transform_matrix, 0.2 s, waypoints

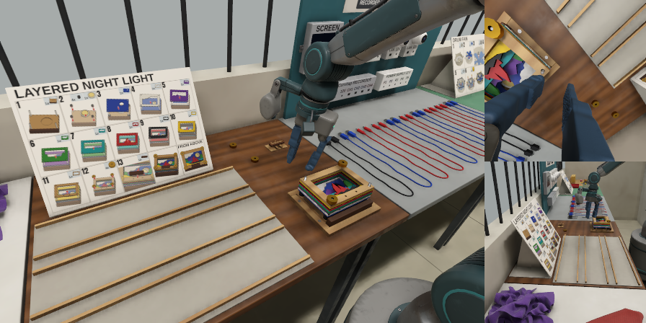R 456 125 110, 9 9 -99, 69 72 13, 37. Base. Camera -65 399 503, 78 -21 -59, -22 -97 5
matrix: -0.723 0.686 0.088 0.456 0.691 0.716 0.094 0.125 0.002 0.129 -0.992 0.110; gripper: 0.037
base: 0.000 0.000 0.000

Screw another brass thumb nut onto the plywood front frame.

matrix: -0.941 0.335 0.045 0.486 0.338 0.932 0.129 0.138 0.001 0.136 -0.991 0.105
